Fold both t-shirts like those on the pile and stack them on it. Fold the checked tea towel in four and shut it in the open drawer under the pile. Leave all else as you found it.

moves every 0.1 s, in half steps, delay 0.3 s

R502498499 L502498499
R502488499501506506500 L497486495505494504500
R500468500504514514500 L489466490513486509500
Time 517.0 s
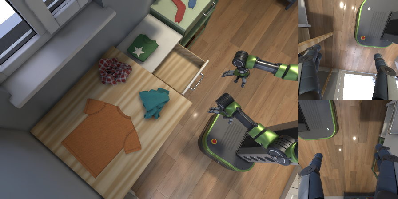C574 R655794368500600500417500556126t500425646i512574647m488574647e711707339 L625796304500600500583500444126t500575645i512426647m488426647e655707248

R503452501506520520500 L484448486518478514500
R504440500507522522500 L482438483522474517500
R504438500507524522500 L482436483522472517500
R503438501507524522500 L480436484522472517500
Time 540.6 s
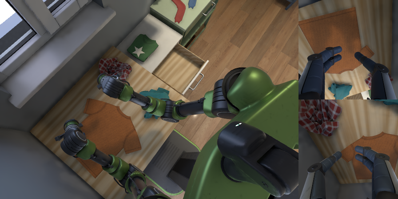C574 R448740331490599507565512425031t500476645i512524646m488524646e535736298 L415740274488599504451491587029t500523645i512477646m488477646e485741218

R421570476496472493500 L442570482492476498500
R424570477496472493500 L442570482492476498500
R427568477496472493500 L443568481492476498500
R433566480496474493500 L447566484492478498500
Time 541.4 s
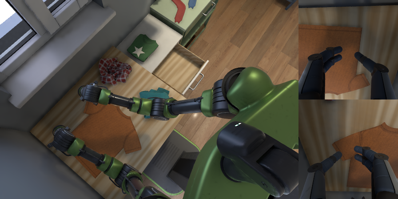C574 R421765323500600500586500449029t500476645i512523646m488523646e521728299 L394765267493599491428502570030t500524645i512477647m488477647e480740218

R475546494 L477544493
R478542495 L478544495
R486530497 L486530497
R494514499 L494514499
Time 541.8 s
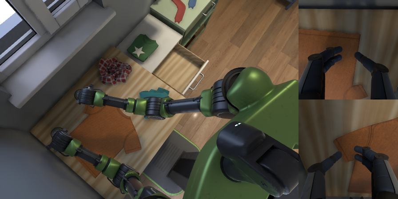C574 R415773322501600500587499451029t500476645i512523646m488523646e515723299 L388773266494599490427502568030t500524645i512477647m488477647e478739218

R500502500501500502500
hold
hold
hold
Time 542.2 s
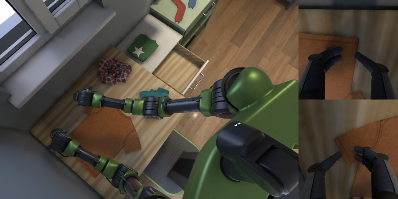C574 R412779321501600500587499451029t500476645i512523646m488523646e513721299 L385779265493599490427502568030t500524645i512477647m488477647e477739218

hold
hold
R502498503
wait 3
R504506500 L503506501
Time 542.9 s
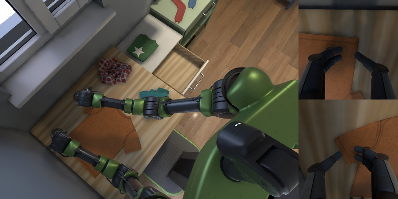C574 R412779321500600500587500451029t500476645i512523646m488523646e513721299 L385779265493599490427502568030t500524645i512477647m488477647e477739218

R506514499 L503514501
R508522497 L504520500
R506520499 L503520498
R504514500 L503514498
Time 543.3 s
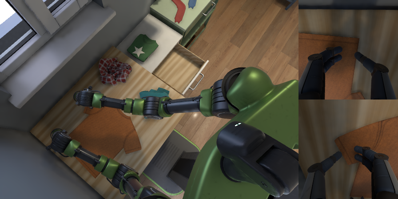C574 R412780321500600500587500451029t500476645i512523646m488523646e513721299 L385780265493599490427502568030t500524645i512477647m488477647e477739218

hold
hold
hold
hold
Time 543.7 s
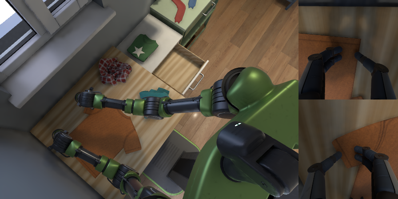C574 R412783321500600500587500451029t500476645i512523646m488523646e513721299 L385783265493599490427502568030t500524645i512477647m488477647e478739218

R503500498 L503500501
R503502498 L503502501
R503504501 L503504501
R503504501 L502504499
R503504501 L502504499
R503504501 L502504499
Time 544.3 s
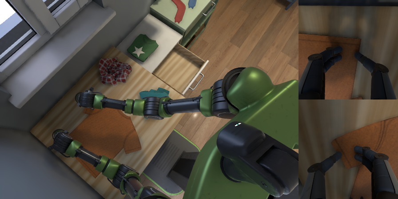C574 R412784321500600500587500451029t500476645i512523646m488523646e513722299 L385784265493599490427502568030t500524645i512477647m488477647e478739218

R503504501 L502504499
R503506501
hold
hold
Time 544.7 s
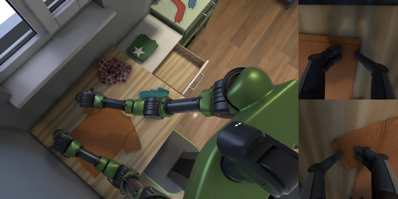C574 R412785321500600500587500451030t500476645i512523646m488523646e513721299 L385785265493599490427502568030t500524645i512477647m488477646e478739218

Lm500499501
Rt500500501
hold
Lm500499501
hold
Rt500501500i500498500m500498500
R504504500t500505498i500496499m500496499 L502504499t500494498i500505499m500504499
R506504499t500512496i500491498m500491498 L503504498t500487496i500510497m500510497
R508504497t500520492i500485495m500485495 L505502497t500479492i500516495m500517495
R508504497t500523490i500482494m500482494 L507500496t500478490i500518493m500519494
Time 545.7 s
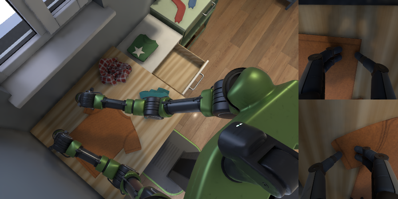C574 R412785321500600500587500451029t500477646i512523646m488523646e513721299 L385785265493599490427502568030t500524645i512477647m488477646e478739218

R508502497t500518491i500484494m500484494 L507500496t500483492i500515495m500516495
R508500497t500511495i500489496m500489496 L507500496t500489496i500511497m500511497
R508500497t500509497i500490497m500490497 L505500497t500492498
R508502497 L505502497t500491497i500507498m500511496
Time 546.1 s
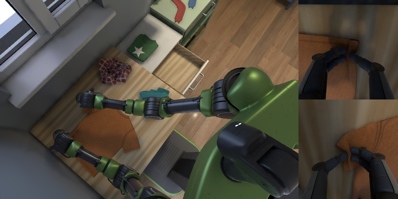C574 R413786321500600500587500451000t500494639i512510643m488510643e514722299 L386785264493599490427502568000t500506639i512491642m488491642e478739218

R508504497t500511496i500489496m500489496 L505504497t500489495i500508497m500513495
R508506497t500512494i500488495m500488495 L507504496t500488494i500509496m500514494
R508506497m500487495 L507504496
R508506497t500513494i500487495 L507504496i500509496m500514494
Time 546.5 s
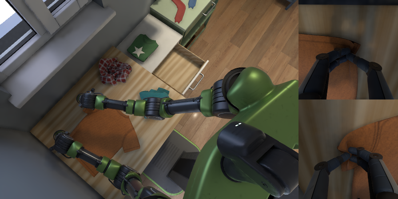C574 R414786320500600500587500451000t500496639i512508643m488508643e514723299 L386785264493599490427502568000t500503639i512496642m488492644e479739217

R508506497 L507504496
R508506497 L506504494
R508506497t500514493i500487494m500487494 Lt500487494
Lm500514494
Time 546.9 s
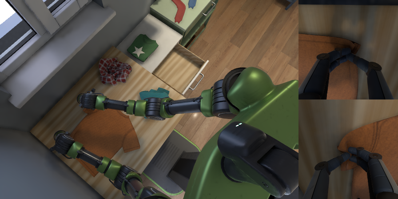C574 R414786320500600500587500451000t500496640i512508643m488508644e515723298 L387785264493599490427502568000t500503639i512497642m488492644e480740217

Rm500486494 Li500509496
R506504499i500486494 L503506498m500515493
Lt500487493
Li500510495m500516493
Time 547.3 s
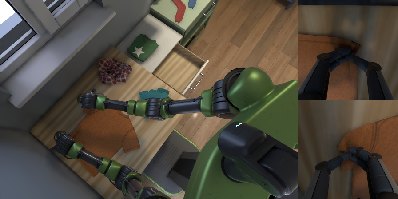C574 R415786320500600500587500451000t500496640i512508644m488507644e516724298 L387785263493599490427501568000t500503640i512497643m488492644e480740216

Rt500515492
hold
Rm500486493
hold
Lt500486493
R505496497 L505502497
R508484495500502500500 L505498497
R512472493501502502500 L507494496501500502500i500510495
R514464489502504503500 L507488496502500503500
R519460486503504505500 L508484495503500505500m500517492
R522456482501506506500 L508480495503500505500t500486492i500511495
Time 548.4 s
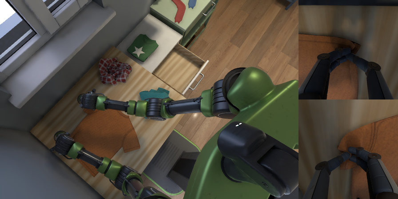C574 R415785319500600500587500451000t500496640i512508644m488507644e516724298 L387785263493599490427502568000t500503640i512498643m488492645e480740216

R527456479501506506500 L510480494503500505500
R530456476503508508500 L512480493504502507500
R536458471504510510500 L512482490505502508500
R540458466504512510500 L512482490506502510500
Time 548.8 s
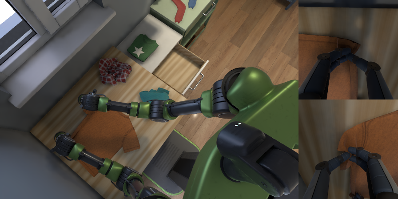C574 R418779317497600502586503449000t500496640i512508644m488507644e520727296 L388783262491599492427499568000t500502640i512498643m488492645e482741215

R545462462505512511500 L516484488506502510500
R548468460505512511500 L516484488508502509500
R552476455506514513500 L518488487509502511500
R554484454506514513500 L518490487509502511500
